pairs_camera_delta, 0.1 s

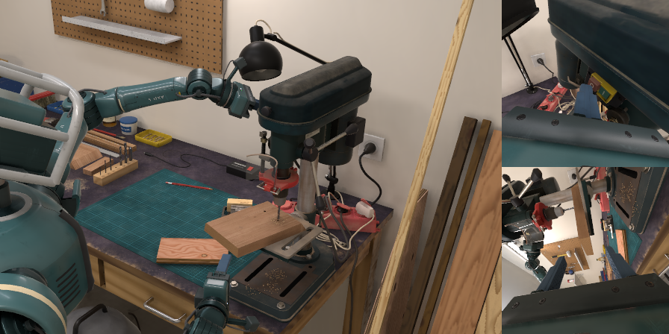R -56 242 1354, 17 -43 89, -3 90 44, 72. L 62 -143 1543, 91 30 30, 14 48 -87, 0. Camera 1008, 3 -89 -45

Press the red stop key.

R: position x=+0 y=+0 z=-1 | L: position x=-20 y=-4 z=+5 rotation rx=+0.0 ry=+0.3 rz=+0.1
